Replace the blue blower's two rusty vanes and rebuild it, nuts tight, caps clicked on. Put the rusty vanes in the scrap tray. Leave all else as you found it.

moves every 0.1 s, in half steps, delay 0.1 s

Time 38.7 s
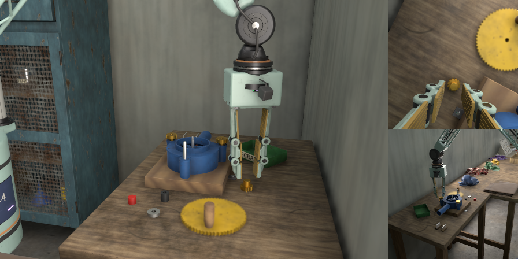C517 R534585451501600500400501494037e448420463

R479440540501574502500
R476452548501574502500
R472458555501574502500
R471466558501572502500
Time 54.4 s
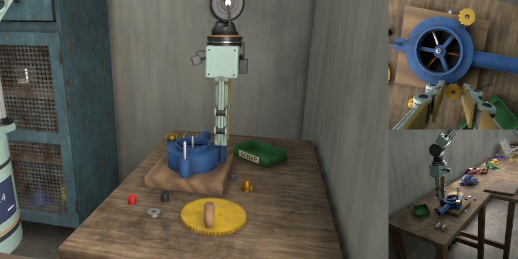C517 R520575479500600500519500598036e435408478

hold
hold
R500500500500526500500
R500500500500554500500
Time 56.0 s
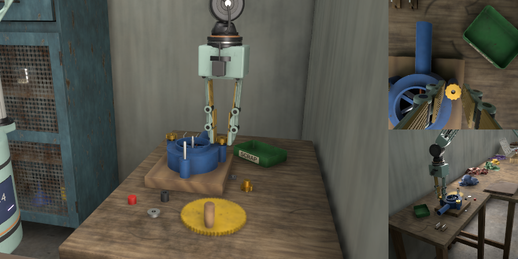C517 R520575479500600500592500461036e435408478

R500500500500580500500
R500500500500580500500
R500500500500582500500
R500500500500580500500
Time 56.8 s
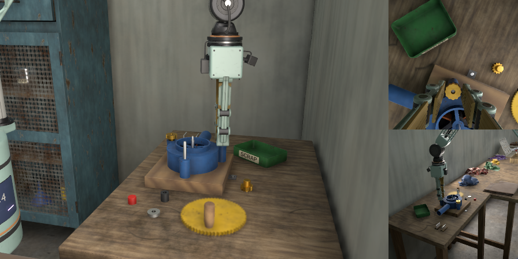C517 R520575479500600500495500400036e435408478

R500500500500580500500
R500500500500580500500
R500500500500580500500
R500500500500580500500
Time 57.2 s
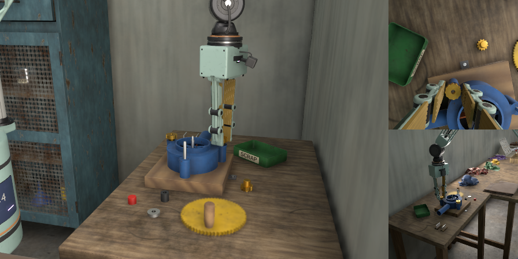C517 R520575479500600500439500421036e435408478

R500500500500580500500
R500500500500580500500
R500500500500580500500
R500500500500576500500
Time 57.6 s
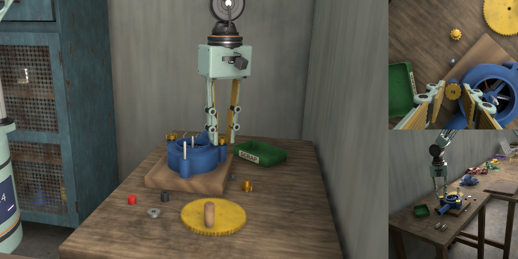C517 R520575479500600500404500471036e435408478

R500500500500570500500
R500500500500550500464
R500500500500522500500
hold
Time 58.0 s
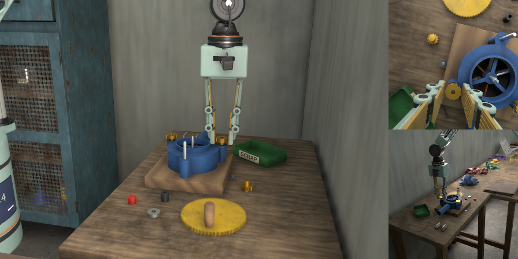C517 R520575479500600500401500514036e435409478

hold
hold
hold
R500500500500486500500
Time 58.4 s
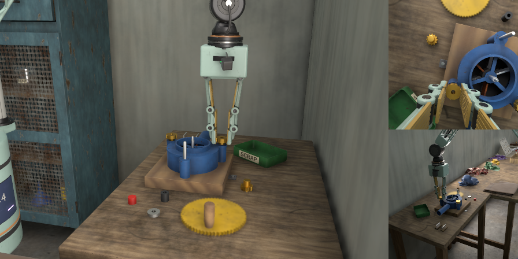C517 R520575479500600500401500514028e435409478

R500500500500462500500
R500500500500440500500
R500500500500426500500
R500500500500420500500
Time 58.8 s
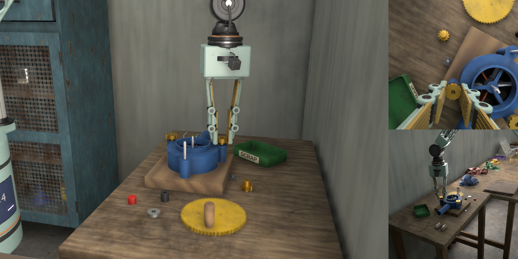C517 R520575479500600500402500481028e435409478

R500500500500420500500
R500500500500420500500
R500500500500420500500
R500500500500420500500
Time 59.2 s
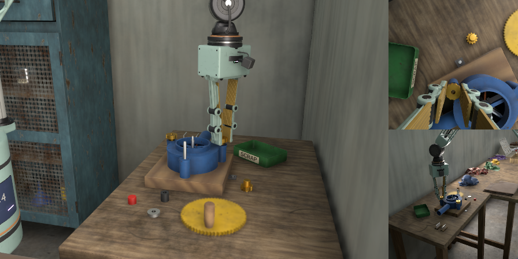C517 R520575479500600500430500428028e435408478

R500500500500420500500
R500500500500418500500
R500500500500418500500
R500500500500420500500
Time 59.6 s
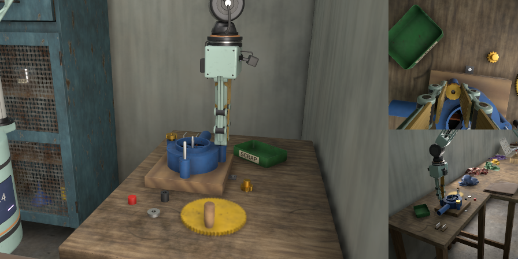C517 R520575479500600500484500401028e435408478

R500500500500420500500
R500500500501420502500
R500500500501420502500
R500500500500420500500
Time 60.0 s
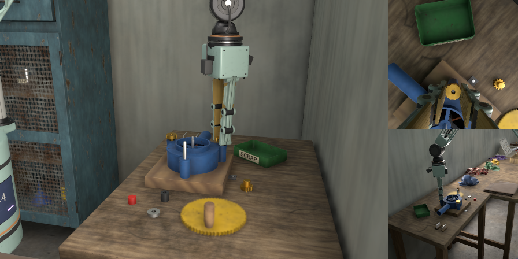C517 R520575479500600500544500410028e435408478

R500500500500420500500
R500500500500420500500
R499500498500420500500
R499500498500420500500
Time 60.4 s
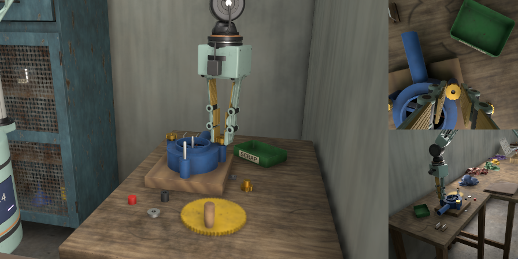C517 R520575479500600500587500451028e435408478

R500500500500418500500
R500500500500418500500
R500500500500420500500
R499500498500420500500
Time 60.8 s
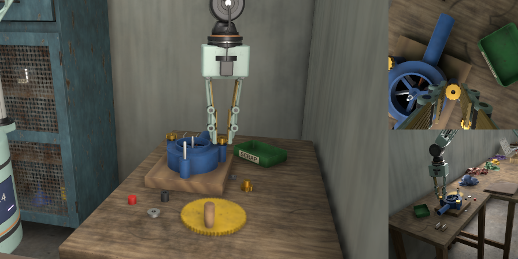C517 R520575479500600500599500511028e435408478

R499500498500420500500
R500500500500420500500
R500500500500420500500
R500500500500420500500
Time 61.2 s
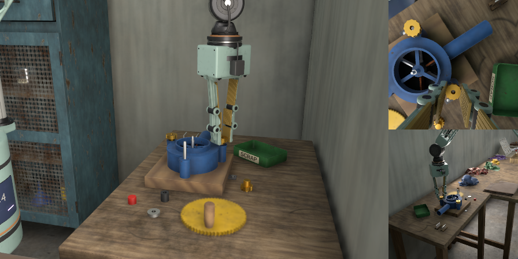C517 R520575479500600500576500565028e435408478

R500500500500420500500
R500500500500426500500
R500500500500438500510
R500500500501464502508
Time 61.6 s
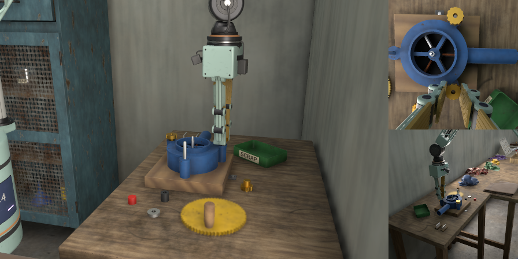C517 R520575479500600500528500596028e435408478

hold
R500500500500500500500
hold
hold
